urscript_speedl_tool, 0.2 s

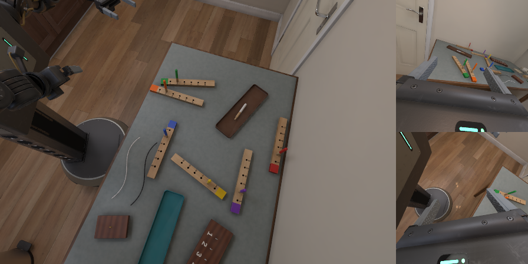R -421 547 386, -7 74 67, 85 -31 42, 110. L -310 638 830, 85 7 -51, -50 -13 -85, 110. Base. Camera 869, 3 93 35, 100 -4 0

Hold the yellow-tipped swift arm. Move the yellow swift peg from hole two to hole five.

speedl(in_tool([0.000, 0.000, 0.000, 0.00, 0.00, 0.00]), a=5) # right
rq_move(0) # right
speedl(in_tool([0.000, 0.000, 0.006, 0.00, 0.00, 0.00]), a=5) # left
rq_move(0) # left
set_base([0.108, -0.004, -0.37])
